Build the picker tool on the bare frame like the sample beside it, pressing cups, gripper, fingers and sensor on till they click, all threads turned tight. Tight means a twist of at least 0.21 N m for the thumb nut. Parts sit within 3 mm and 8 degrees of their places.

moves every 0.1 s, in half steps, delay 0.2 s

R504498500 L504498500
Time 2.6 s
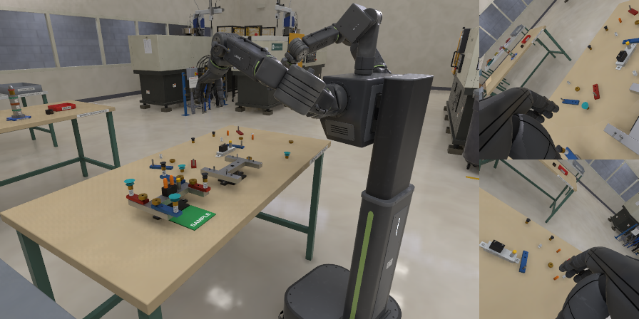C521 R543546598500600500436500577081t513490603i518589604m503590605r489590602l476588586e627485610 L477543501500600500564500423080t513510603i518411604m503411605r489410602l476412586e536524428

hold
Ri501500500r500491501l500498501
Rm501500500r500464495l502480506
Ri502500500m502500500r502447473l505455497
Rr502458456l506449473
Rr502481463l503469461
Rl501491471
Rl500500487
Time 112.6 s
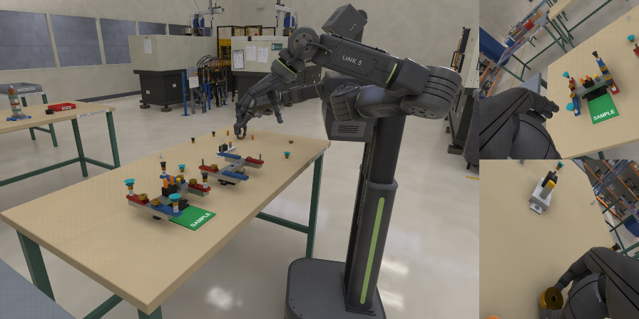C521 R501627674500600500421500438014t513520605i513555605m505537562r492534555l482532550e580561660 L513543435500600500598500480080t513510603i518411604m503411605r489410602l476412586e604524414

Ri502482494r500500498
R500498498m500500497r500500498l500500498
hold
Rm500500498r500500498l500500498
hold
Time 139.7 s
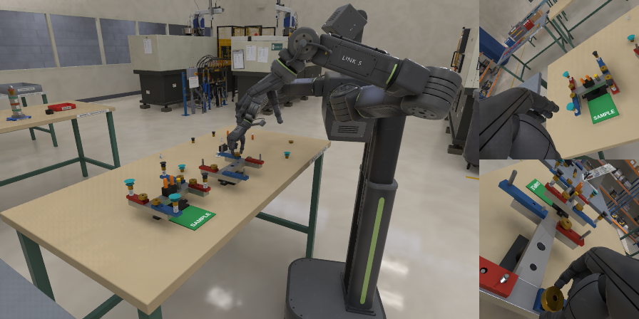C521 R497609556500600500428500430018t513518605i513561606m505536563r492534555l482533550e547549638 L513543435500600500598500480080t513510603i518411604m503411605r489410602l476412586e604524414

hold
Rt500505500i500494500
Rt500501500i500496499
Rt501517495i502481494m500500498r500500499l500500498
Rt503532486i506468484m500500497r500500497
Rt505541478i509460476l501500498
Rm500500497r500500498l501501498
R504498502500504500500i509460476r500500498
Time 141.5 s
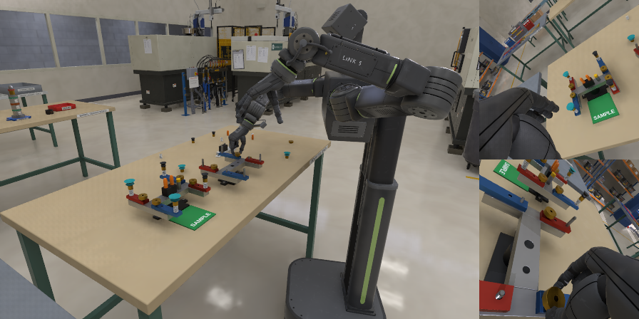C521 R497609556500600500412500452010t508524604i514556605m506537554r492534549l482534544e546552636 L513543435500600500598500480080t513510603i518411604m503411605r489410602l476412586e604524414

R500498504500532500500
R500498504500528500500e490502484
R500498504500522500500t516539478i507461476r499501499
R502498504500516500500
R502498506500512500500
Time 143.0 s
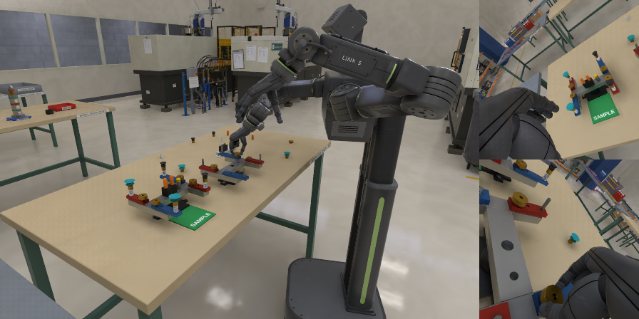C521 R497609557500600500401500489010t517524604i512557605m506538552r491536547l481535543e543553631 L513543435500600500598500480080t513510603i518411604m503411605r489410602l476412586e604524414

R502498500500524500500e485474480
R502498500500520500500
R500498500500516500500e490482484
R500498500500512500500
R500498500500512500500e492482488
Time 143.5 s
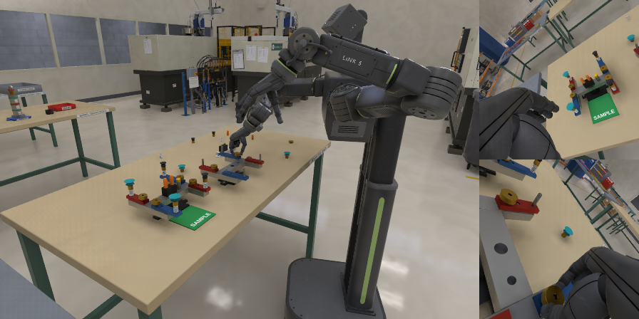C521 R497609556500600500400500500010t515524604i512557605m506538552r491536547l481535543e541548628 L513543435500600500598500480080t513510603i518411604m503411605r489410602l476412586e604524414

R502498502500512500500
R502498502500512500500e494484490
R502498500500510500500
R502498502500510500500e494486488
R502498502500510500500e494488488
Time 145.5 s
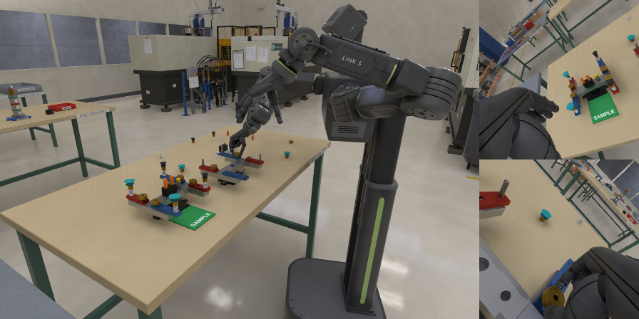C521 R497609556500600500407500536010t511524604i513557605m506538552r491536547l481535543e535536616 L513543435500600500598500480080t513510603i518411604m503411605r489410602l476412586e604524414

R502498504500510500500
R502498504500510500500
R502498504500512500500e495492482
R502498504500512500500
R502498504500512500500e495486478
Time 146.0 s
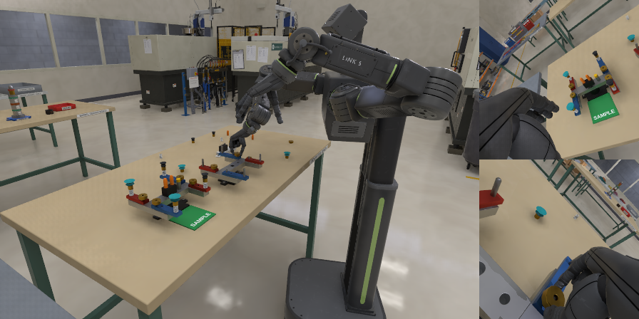C521 R497609556500600500409500542010t511524604i513557605m506538552r491536547l481535543e535534614 L513543435500600500598500480080t513510603i518411604m503411605r489410602l476412586e604524414

R502498504500512500500
R502498502500496500500e500504502
R502498502500494500500
hold
hold
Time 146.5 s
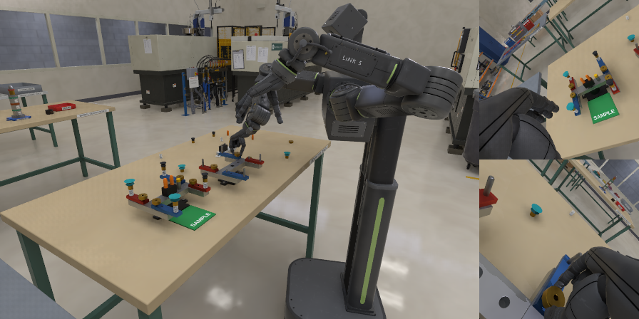C521 R497609556500600500411500546010t510524604i513557605m506538552r491536547l481535543e534532612 L513543435500600500598500480080t513510603i518411604m503411605r489410602l476412586e604524414

Rt512539478
Rt507522493i503477492
Rt499500500i500499500
Rt500499500i500501500
Ri500502500
R504500502t501499500i500502500
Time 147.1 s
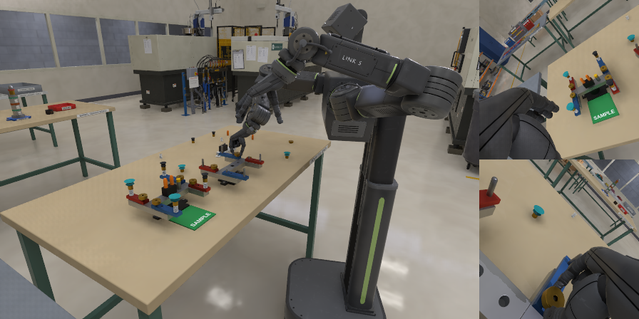C521 R497609556500600500410499544011t510523604i514556605m506538552r491536547l481535543e534533613 L513543435500600500598500480080t513510603i518411604m503411605r489410602l476412586e604524414

Ri500502500
Rt502491500i500507500m500499504r500499503l501498502
Rt502493500i499506500m500500505l500499502
Rt502496500i499503500m500500505r500499506l500498505
Ri499499500m500500505r500500504l500500503
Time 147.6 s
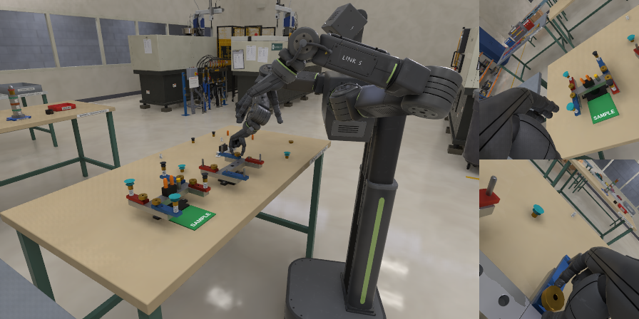C521 R497609556500600500410500545021t511517604i514563606m506537555r491535548l482534544e534533613 L513543435500600500598500480080t513510603i518411604m503411605r489410602l476412586e604524414

Rm500500504r500500502
Rm500499504r500500502l501500501
Rl500500501
Rm500500501l500500501
Rr500500501l500500501
Rr500500501
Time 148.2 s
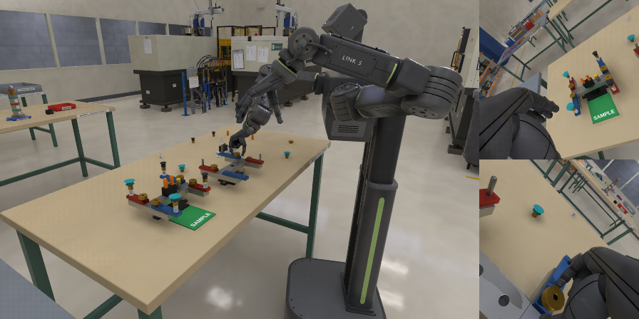C521 R497609556500600500410500545023t512515604i513564606m506536562r491534554l481534548e534533613 L513543435500600500598500480080t513510603i518411604m503411605r489410602l476412586e604524414

R504494504t500498500i500502499
R510480514500494500500t500492500i500508499l501500501e508464508
R521464527500486500500i500508500r500499501e519432517
R540466553500472500500e535416543
R554480572500462500500l500499500e548434575
R567496586500454500500e559472606
R569506590500452498500
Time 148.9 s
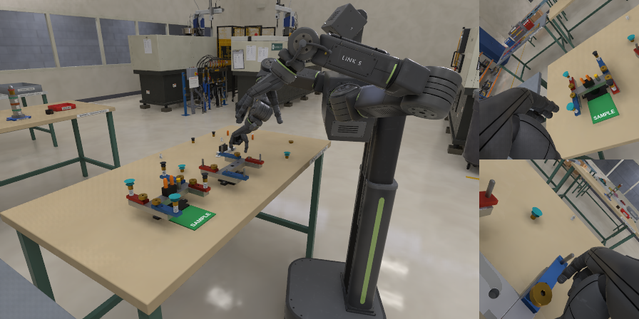C521 R499605560499600500408499538034t512508604i512572605m506537562r491534556l482533550e537525616 L513543435500600500598500480080t513510603i518411604m503411605r489410602l476412586e604524414

R571510590500452498500
R571512590500452498500e600530631
R571512588500452500500e622556638
R571512588500452500500e644572634
R569512590500452500500e666574621
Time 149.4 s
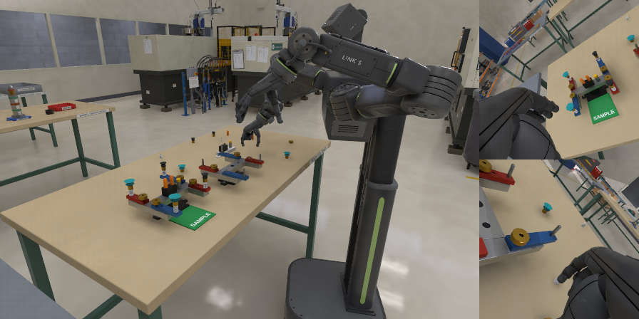C521 R513606578500600500400500505035t512507604i512572605m506537562r491533556l482533550e552522640 L513543435500600500598500480080t513510603i518411604m503411605r489410602l476412586e604524414

R569512592500452500500e681570598
R573514594500452500500e694568574
R577514600500454500500e706566550
R581514604500460500500
R583512609500466500500
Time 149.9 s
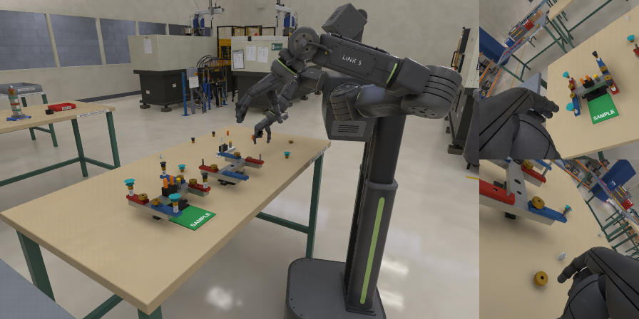C521 R527608596500600500405500470035t512507604i512572605m506537562r491533556l482533550e586537664 L513543435500600500598500480080t513510603i518411604m503411605r489410602l476412586e604524414

R584514611500474500500e685538480
R586514611500480500500e667524465
R586516613502486500500e645510455
R586516615502488500500e626506450
R586514615502488500500e606510447
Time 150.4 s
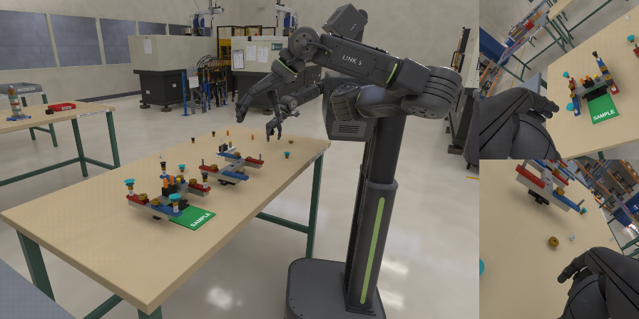C521 R543611616500600499414499450035t512507604i512572605m506537562r491533556l482533550e627548664 L513543435500600500598500480080t513510603i518411604m503411605r489410602l476412586e604524414

R586516613500488498500
R586516611500488498500
R583516609500488498500
R573512594500490498500e537514471
R556510574500492498500
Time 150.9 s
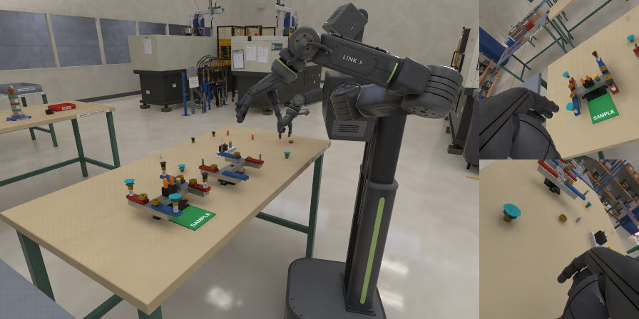C521 R562615642499600500419499442035t512507604i512572605m506537562r491533556l482533550e650549654 L514543435500600500598500480080t513510603i518411604m503411605r489410602l476412586e604523414

R533506545
R517502523
hold
hold
R500500500
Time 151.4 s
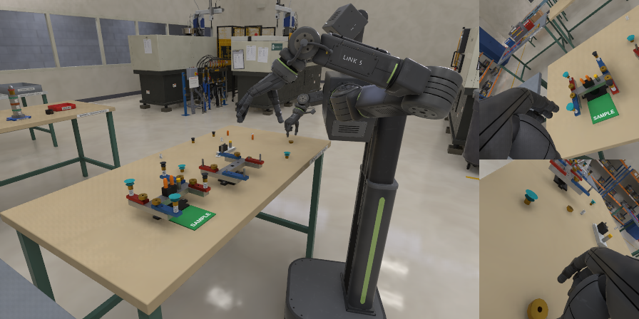C521 R573617656499600499421499438035t512507604i512572605m506537562r491533556l482533550e656551649 L514543435500600500598500480080t513510603i518411604m503411605r489410602l476412586e604524414

hold
hold
hold
R496502498
hold
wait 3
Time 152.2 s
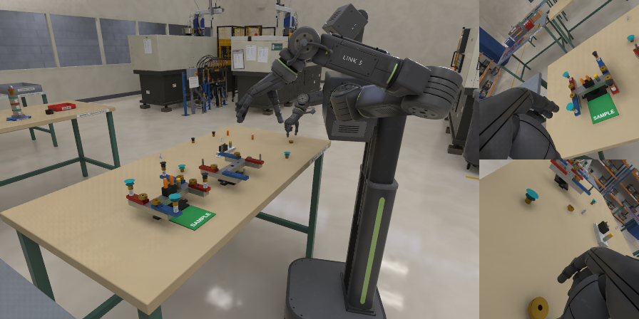C521 R573617657500600499422500438035t512507604i512572605m506537562r491533556l482533550e655551650 L514543435500600500598500480080t513510603i518411604m503411605r489410602l476412586e604524414

R500514504t500506500i500495500
R498530506
R498542506i500495500
R498544504t500504500i500495500
R500538502t500504500i500495500
R500528500i500495500
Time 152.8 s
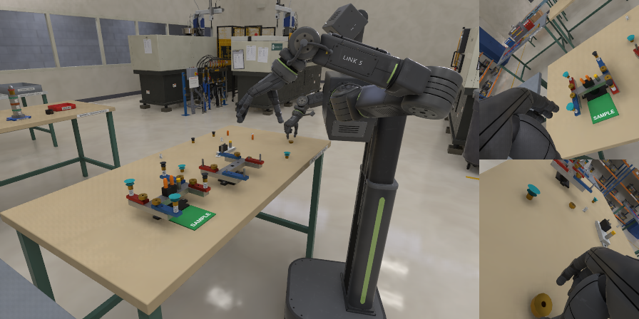C521 R573621657500600499422500438027t512512604i513567605m506537562r491533556l482533550e654552651 L514543435500600500598500480080t513510603i518411604m503411605r489410602l476412586e604524414

Rt500504500i500494500
Rt500504500i500495500
Rt500504500i500494500
R500500500t500504500i500494500
Rt500504500i500494500
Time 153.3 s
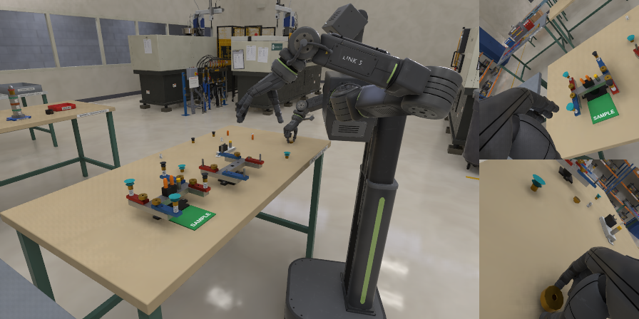C521 R573626657500600499422500438018t513517604i513559606m506537562r491533556l482533550e652553652 L514543435500600500598500480080t513510603i518411604m503411605r489410602l476412586e604524414

Ri500496499
Rt501510498i502490497m500500498r500501498l500501499
Rt502517495i503484494m500500497r500500497l501500498
Rt502518495i503483494l501500498
Rt502519495i503482494m500500497r500500498l501501498
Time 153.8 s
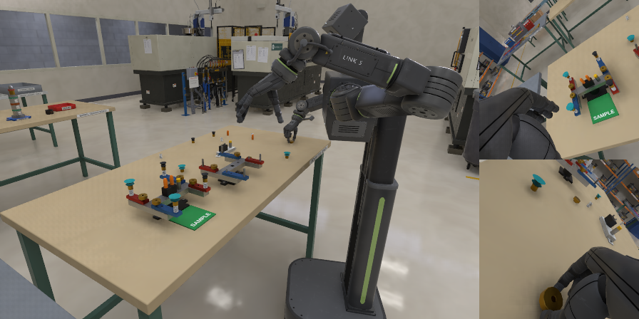C521 R573626657500600499422500438014t513519605i513555606m506537562r491534555l482533549e652553652 L514543435500600500598500480080t513510603i518411604m503411605r489410602l476412586e604524414

R496488490r500500498l501500498
R487468476500498500500i502482494m500500497r500500498l500500498
R472456451500494500500r500500498l500500498
R456456421500490500500e484490512
R441464396500488500500m500500498r500500498l500501498e463490525
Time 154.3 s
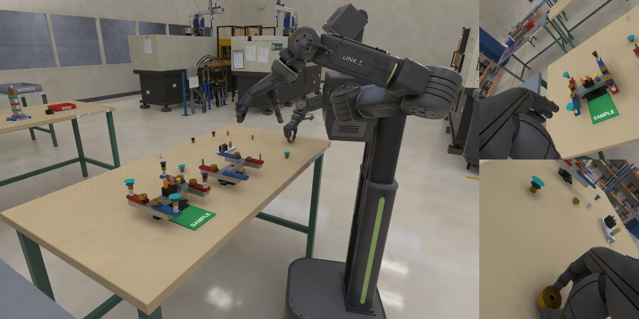C521 R572625656500600500422500438012t513521604i514555605m506537557r492533552l483533546e652552652 L514543435500600500598500480080t513510603i518411604m503411605r489410602l476412586e604524414

R432472384500486500500e445490536
R430478380500486500500e431490542
R432480380498486502500m500501498r500501499l500501499
R432480380498486502500
R432478378498486502500
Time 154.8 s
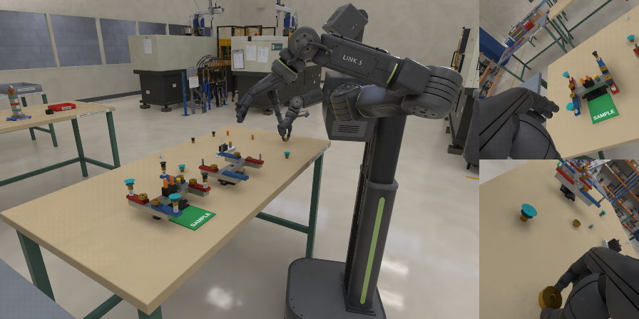C521 R560618636501600500427501431012t513521604i513555605m506537555r492533549l482534544e645549657 L514543435500600500598500480080t513510603i518411604m503411605r489410602l476412586e604524414

R432478378498486500500
R430478378498486500500r500501499
R430480378498486500500
R430480378498486502500
R432480378500486502500
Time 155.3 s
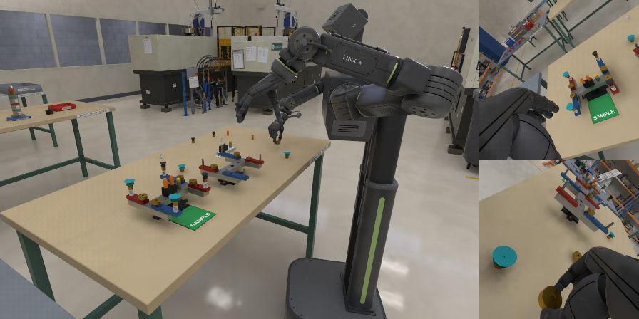C521 R546613612501600500434501425013t513521604i513555605m506538553r492535548l482535543e619546666 L513543435500600500598500480080t513510603i518411604m503411605r489410602l476412586e604523414

R432478378498486502500e331478469
R432478378498486502500
R432480378498486500500
R432480378500486500500
R432480378500486502500
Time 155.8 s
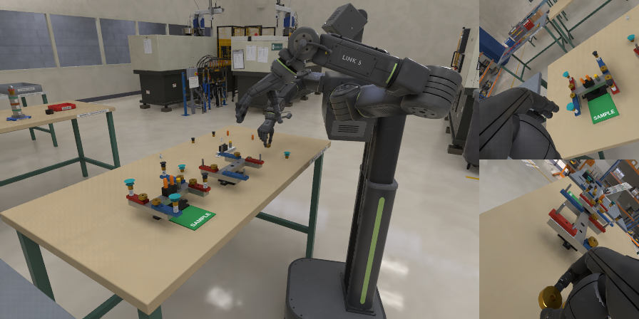C521 R531609586501600500442500418013t513521604i513555605m506538553r492535547l482535543e584541663 L513543435500600500598500480080t513510603i518411604m503411605r489410602l476412586e604524414

R432478380498488502500e377486412
R430478380498488502500t500518495r500501499
R437480390498488502500
R447482408500490502500
R464486437498492502500
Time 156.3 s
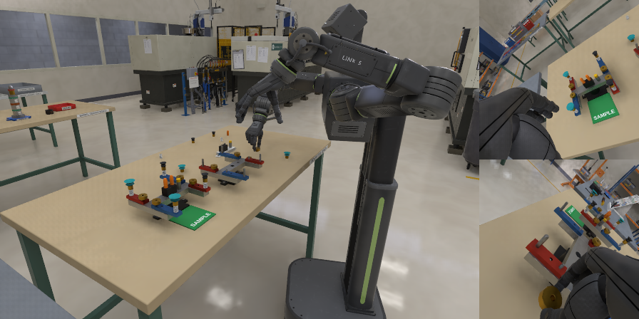C521 R518606564501600500450500413013t513521604i513555605m506538553r492535547l482535543e555538647 L513543435500600500598500480080t513510603i518411604m503411605r489410602l476412586e604524414

R481492469
hold
hold
hold
hold
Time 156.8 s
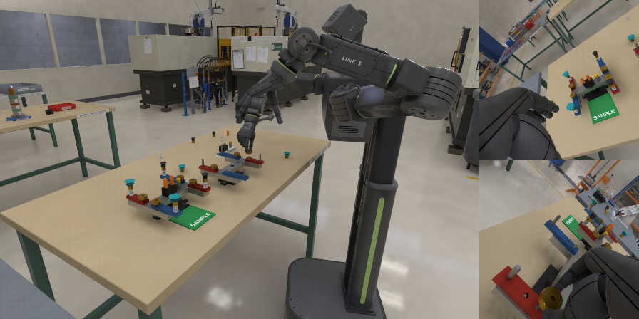C521 R509603548501600499456500410013t512521604i513555605m506538553r492536547l482535543e546538636 L513543435500600500598500480080t513510603i518411604m503411605r489410602l476412586e604524414

Rt502518495
R502498500
R502500500
R500506502
R500510502500500498500
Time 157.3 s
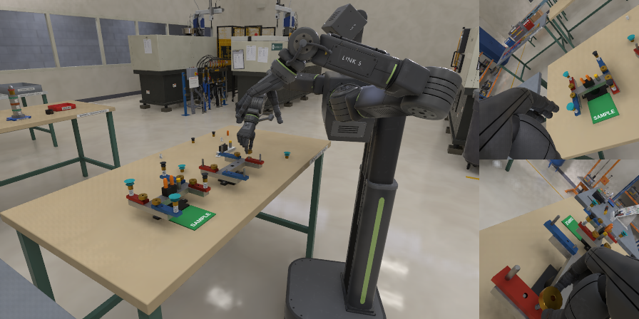C521 R509603548500600499456499410013t512521604i513555605m506538553r492536547l482535543e545538636 L513543435500600500598500480080t513510603i518411604m503411605r489410602l476412586e604524414

R500514502
R500512500
R500512502
R500512502
R502514502
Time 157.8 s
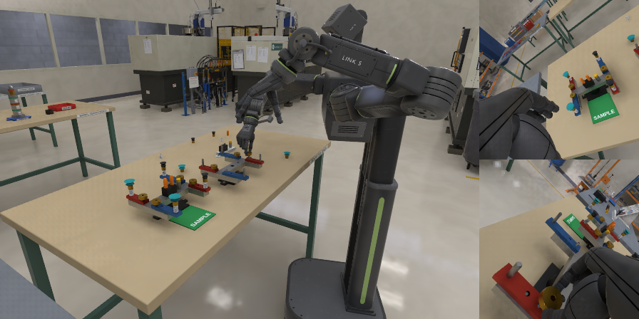C521 R508605548501600499456500410013t512521604i513555605m506538553r492536547l482535543e545539635 L513543435500600500598500480080t513510603i518411604m503411605r489410602l476412586e604524414

R504514502t503518495
R502498502
hold
hold
hold
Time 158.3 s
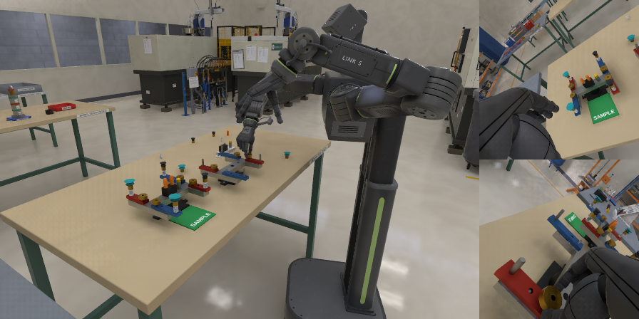C521 R508608548501600499456500410013t512521604i513554605m506538553r492536547l482535543e545541635 L513543435500600500598500480080t513510603i518411604m503411605r489410602l476412586e604524414

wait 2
R504498502
R504496502
R504494502
R504494502504500504500
R504496502508500508500
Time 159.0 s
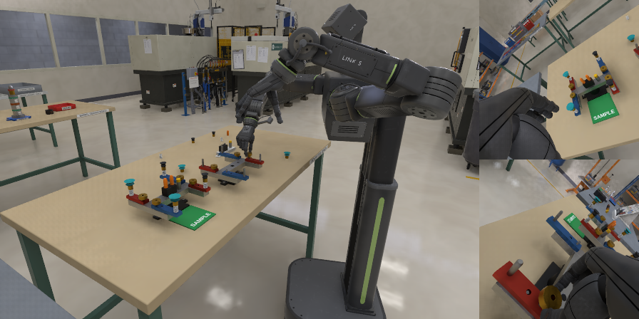C521 R508606548501600499456500410013t513521604i513554605m506538553r492536547l482535543e545540635 L513543435500600500598500480080t513510603i518411604m503411605r489410602l476412586e604524414

R504502502
R504506502
R504510502
R504512502
hold
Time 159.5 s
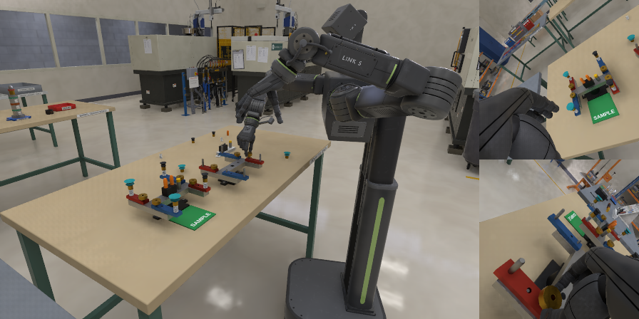C521 R508607548498600503456502410013t513521604i513554605m506538553r492536547l482535543e545540635 L513543435500600500598500480080t513510603i518411604m503411605r489410602l476412586e604524414

hold
hold
hold
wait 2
R504500502t501511497i502490497
R504500502498500498500t500501500i500499500
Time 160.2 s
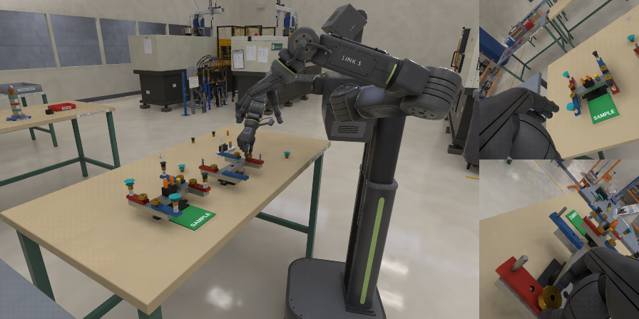C521 R508608548498600503456501410013t513521605i513554605m506538553r492536547l482535543e544541635 L513543435500600500598500480080t513510603i518411604m503411605r489410602l476412586e604524414

R506500502t500499500i500501500
R506500502498500498500t500499500i500501500
R506500502498500498500t500498500i500501500
R512500502498500498500t500497500i500502500
R536500505498500498500t500496500i500503500
R556500510t501498500
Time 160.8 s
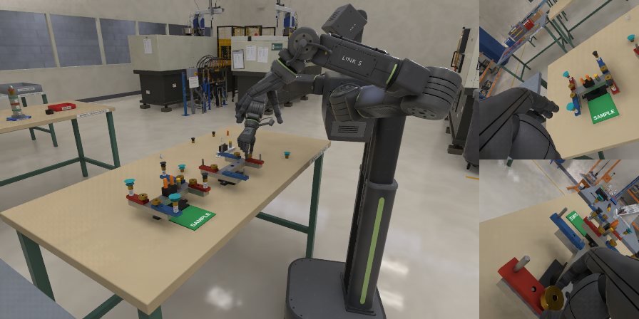C521 R509608548499600501456501410016t512519605i512557606m506538553r492536547l482535543e545541635 L513543435500600500598500480080t513510603i518411604m503411605r489410602l476412586e604524414

R533500521i501501499e517494521
R489498530
R449498536i500501500m500499502r500500501l500500501
R429498532t500501500
R424500502i497493500
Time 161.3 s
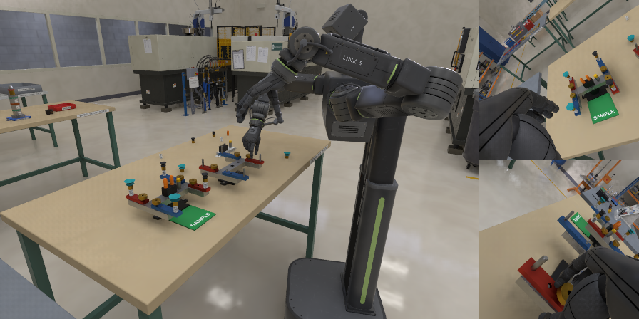C521 R515609551500600500456500410022t513516605i514562605m506538553r492536547l482535543e547541638 L514543435500600500598500480080t513510603i518411604m503411605r489410602l476412586e604524414

R443502466i499487499r500499501
R488500442i500496499m500500503r500500501l501498502
R534498443m500500505r500498505l500499503e477492465
R565496454i500501500m500500505r500500504l500499504e490492484
R575496468t501501500m500500504r500499502
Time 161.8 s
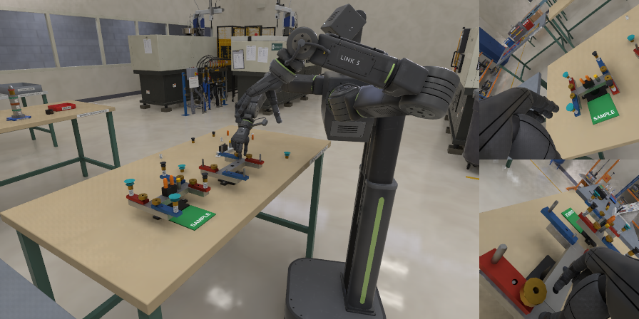C521 R502609549501600500456501410019t513517605i513560605m506537556r492535548l482534544e543541633 L513543436500600500598500480080t513510603i518411604m503411605r489410602l476412586e604524414

R574498504t511506500r500500502l501499502
R557498540498502500500t512513500i500501500r500499502
R516500560t504506499l500500501
R472498557t500501500r500500502l500500501
R441498548t498499500m499500501
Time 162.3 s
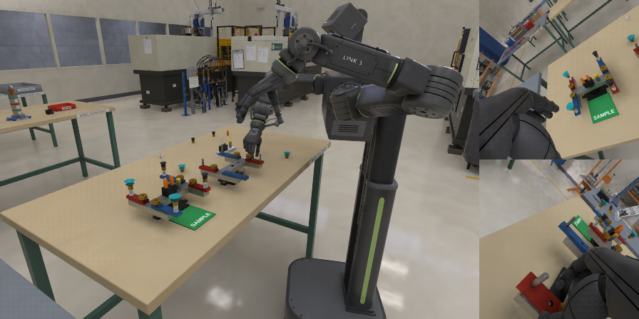C521 R516609546500600501455500411019t515518604i513561605m506537561r492534554l482533549e544541634 L514543435500600500598500480080t513510603i518411604m503411605r489410602l476412586e605523414

R429500534
R428502502i497491499e479492471
R447500464i498488499
R490498442i500496500
R532496443i500499500
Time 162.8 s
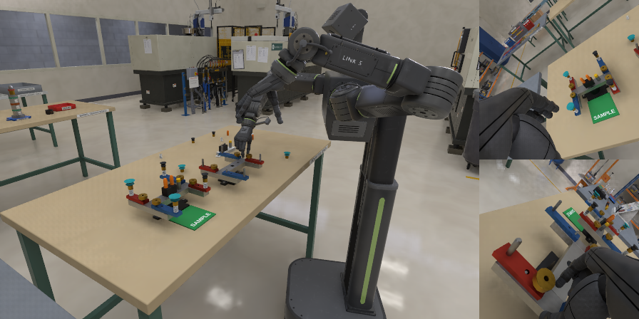C521 R504609553501600500455500410019t513517604i513562605m505537562r492534555l482533550e546539637 L513543435500600500598500480080t513510603i518411604m503411605r489410602l476412586e604523414

R565498454i500501500
R575498470
R576498504t511506501
R559498540t514513501
R516500560t504506500e533488547
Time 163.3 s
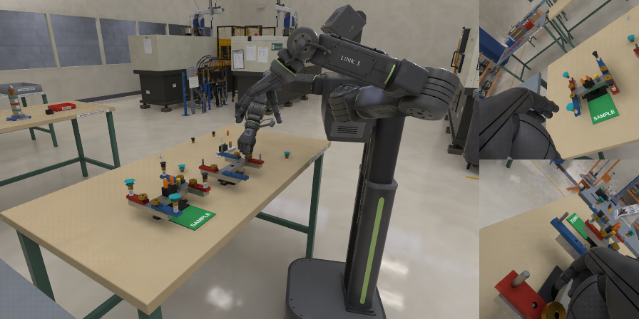C521 R511609543500600500455500411028t507509604i513561605m505537562r492534555l482533550e542539631 L513543436500600500598500480080t513510603i518411604m503411605r489410602l476412586e604524414

R472500557t500501500
R439500548t498499500
R429500536
R428500502i499491500
R447500464i499488500
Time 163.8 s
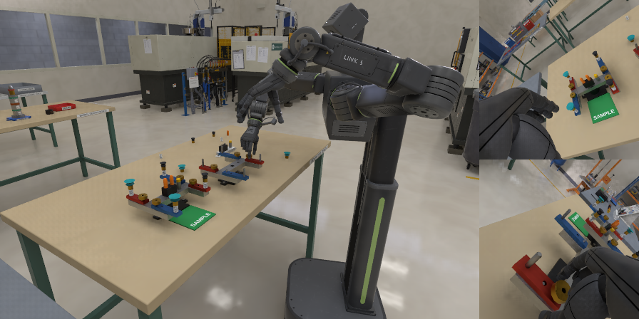C521 R511608552500600500456500410024t513518604i514572606m505537562r492534555l482533550e547537637 L514543434500600500598500480080t513510603i518411604m503411605r489410602l476412586e604523414

R490498442i500496500
R534498443i499500500e477494463
R565496454i500501500
R575498468
R574498504t511506501
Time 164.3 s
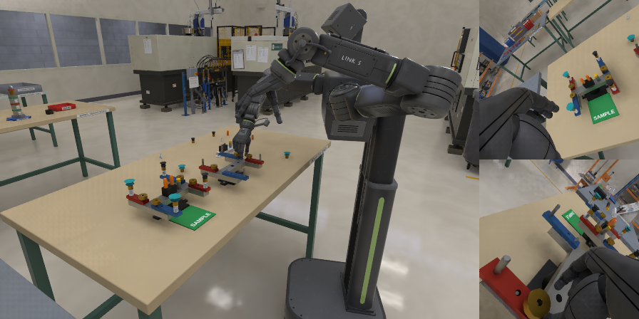C521 R505609545500600501455501411021t507515604i513561606m505537562r492534555l482533550e542538631 L513543435500600500598500480080t513510603i518411604m503411605r489410602l476412586e604523414

R559496540t513513501
R516498560t504506500
R472500557t500501500
R439500548t498499500e508482510
R429500534e498488496
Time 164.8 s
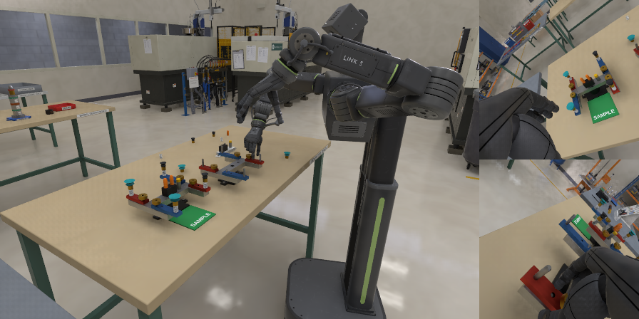C521 R516608549500600500455500411018t514518605i513561606m505537562r492534555l482533550e546537636 L514543435500600500598500480080t513510603i518411604m503411605r489410602l476412586e604524414

R428500502i497492499e479492469
R447500464i499488499
R490498442i500497500
R532496445
R563498456i500501500
